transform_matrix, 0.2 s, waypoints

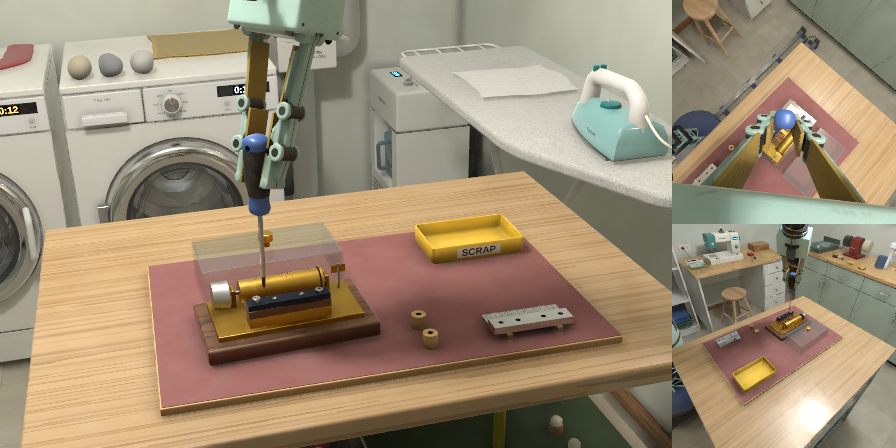R 646 -476 256, 25 23 -94, 61 -79 -3, 30. Camera 755 580 652, -17 -90 -41, -98 20 -3
matrix: 0.751 0.612 0.247 0.646 0.569 -0.790 0.229 -0.476 0.335 -0.032 -0.942 0.256; gripper: 0.030

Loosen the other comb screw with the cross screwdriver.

matrix: 0.908 0.288 0.305 0.638 0.261 -0.957 0.127 -0.473 0.328 -0.036 -0.944 0.257; gripper: 0.001
